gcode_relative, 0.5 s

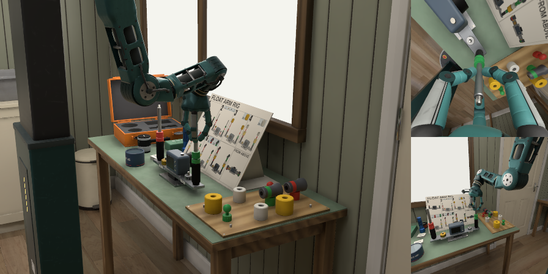R 388 113 190, 0 0 -100, 41 -91 0, 12, tips 0 -15 153, 12 7 153, -12 7 152. Base. Camera -345 -1297 635, 46 85 -27, 88 -48 0

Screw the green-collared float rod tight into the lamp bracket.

G91 G1 X0.1 Y0.1 Z-0.7 A-0.1 B0.0 C-46.1 S0.0
M100 (thumb) 0.0 10.2 -6.5
M100 (index) -13.7 -8.8 -10.1
M100 (middle) 14.3 -8.5 -8.6
